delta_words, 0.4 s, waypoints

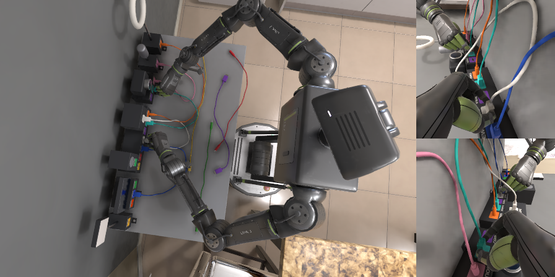R -221 1083 381, -76 65 6, -10 -2 -100, 6, tips 15 32 124, 15 63 125, 6 45 63, -10 43 56, -22 42 51. L -254 1084 142, -77 62 11, -12 3 -99, 7, tips 15 -31 124, 16 -61 125, 7 -45 63, -10 -43 56, -22 -41 51. Base. Camera 1131, 0 99 14, 100 -1 0

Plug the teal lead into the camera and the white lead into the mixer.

R left 3 up 1 away 2 tipaway 1 close 6t500513495i502487496m500500501r499500500l501500500 L left 4 up 2 tipnear 1 tipleft 1 close 7t501486496i502512496m500500500r500500500l500500500 B500500500
